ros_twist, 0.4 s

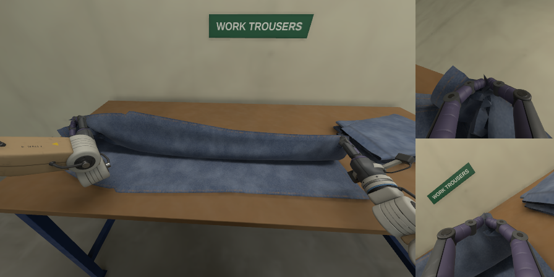R 578 -403 921, 99 -4 11, 4 -80 -60, 0, tips 0 -9 143, 0 7 143. L 606 493 944, 73 65 22, 26 -56 79, 0, tips 0 10 145, 0 -6 144. Base. Head 3 35. Camera 128 5 1238, 81 5 -58, 6 -100 0

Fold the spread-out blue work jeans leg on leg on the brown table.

right_twist: {linear: {x: -0.008, y: 0.002, z: -0.013}, angular: {x: -0.02, y: 0.05, z: 0.02}}
right_gripper: {position: 0.000}
right_thumb: {thumb_x: 0.000, thumb_y: 0.000, thumb_z: 0.000}
right_index: {index_x: 0.000, index_y: 0.000, index_z: 0.000}
left_twist: {linear: {x: -0.016, y: -0.002, z: -0.021}, angular: {x: 0.00, y: 0.11, z: -0.05}}
left_gripper: {position: 0.000}
left_thumb: {thumb_x: 0.000, thumb_y: 0.000, thumb_z: 0.000}
left_index: {index_x: 0.000, index_y: 0.000, index_z: 0.000}
cmd_vel: {linear: {x: 0.000, y: 0.000}, angular: {z: 0.000}}
head: {pan: 0.00, tilt: 0.00}
